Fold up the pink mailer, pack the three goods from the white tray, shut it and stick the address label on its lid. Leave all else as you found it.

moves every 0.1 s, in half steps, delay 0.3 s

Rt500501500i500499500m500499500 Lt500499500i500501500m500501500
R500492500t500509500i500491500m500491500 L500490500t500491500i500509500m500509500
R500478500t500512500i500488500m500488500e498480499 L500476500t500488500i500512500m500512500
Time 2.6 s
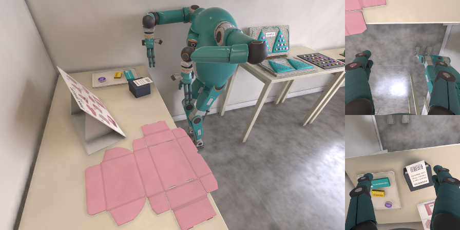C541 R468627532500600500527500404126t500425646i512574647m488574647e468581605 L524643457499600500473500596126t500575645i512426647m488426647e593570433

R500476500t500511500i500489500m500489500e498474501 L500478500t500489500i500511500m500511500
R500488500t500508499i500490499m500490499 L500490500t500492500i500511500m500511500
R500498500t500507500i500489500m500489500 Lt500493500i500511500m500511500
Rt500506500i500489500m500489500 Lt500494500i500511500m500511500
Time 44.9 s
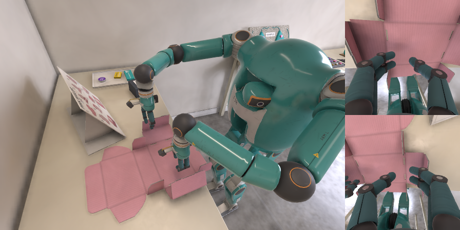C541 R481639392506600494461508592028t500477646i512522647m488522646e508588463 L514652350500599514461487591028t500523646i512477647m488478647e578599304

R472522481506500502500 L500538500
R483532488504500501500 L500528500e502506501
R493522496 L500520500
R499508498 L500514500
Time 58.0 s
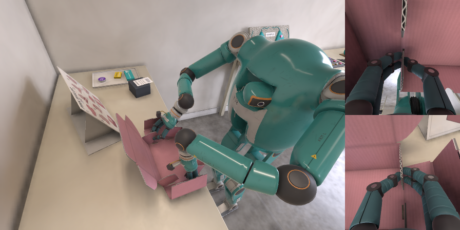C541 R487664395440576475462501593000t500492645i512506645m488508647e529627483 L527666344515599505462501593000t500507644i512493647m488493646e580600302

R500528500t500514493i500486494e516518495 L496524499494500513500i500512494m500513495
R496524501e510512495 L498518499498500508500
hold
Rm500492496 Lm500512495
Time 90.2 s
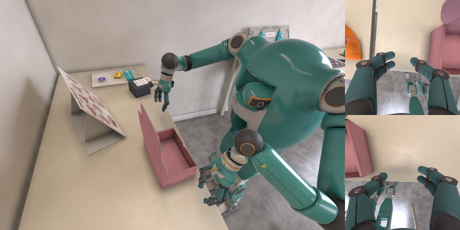C541 R492642435486599495460499592066t500458646i512540647m488541647e527616500 L537642314469594486460500592032t500526645i512476646m488476646e614622293

R500502500
R500502500
hold
hold
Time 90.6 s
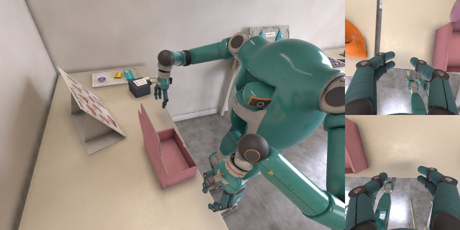C541 R492642439491600496460500592066t500458646i512540647m488541647e526609504 L539642311472595488460500592032t500526645i512476646m488476646e617617289

R498498499 L500498500
R498496499
L498498499
hold
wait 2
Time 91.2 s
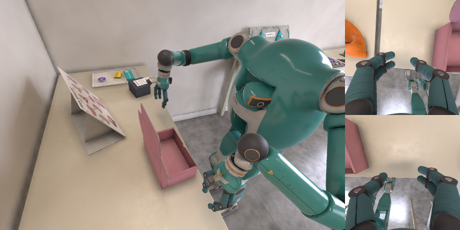C541 R492641438491600496460500592066t500458646i512540647m488541647e526609504 L539641311472595488460500592032t500526645i512476646m488476646e617617289

B500499502
B500495505
B499491510
R499502502 B499487515
B499483519
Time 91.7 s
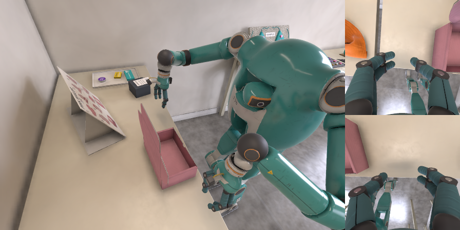C541 R492641438491600496460500592066t500458646i512540647m488541647e525609504 L539641311472595488460500592032t500526645i512476646m488476646e617617289

B499479522
B498476526
B498473530
B498470533
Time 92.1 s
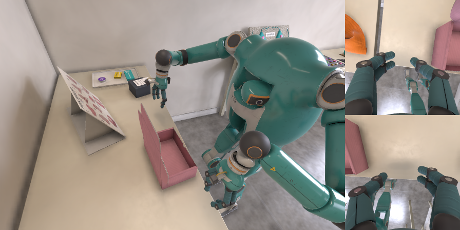C541 R489641438491600496456499590066t500458646i512540647m488541647e520609505 L542641312472595487456500590032t500526645i512476646m488476646e620617295

B499468535
B499466537
B498464539
B498463541
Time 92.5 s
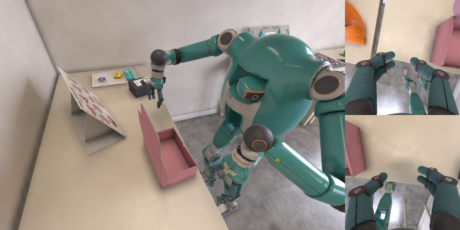C541 R484641438491600496450499586066t500458646i512540647m488541647e508609507 L546641317473595485449500586032t500526645i512476646m488476646e627617306

B498462542
B498462542
B499462541
B499463540
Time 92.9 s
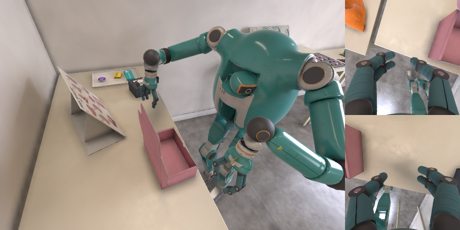C541 R476641436492600494439499579066t500458646i512540647m488541647e492609508 L553641324476595481438500579032t500526645i512476646m488476646e634617323

B498464540
B498465539
B498468536
B499470533
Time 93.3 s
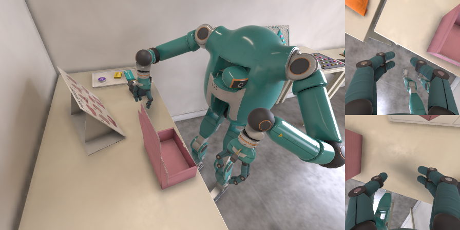C541 R468641434493600493429500571066t500458646i512540647m488541647e475609507 L559641332478595478429500570032t500526645i512476646m488476646e639617341

B499472530
B499475527
B498479523
B498483520
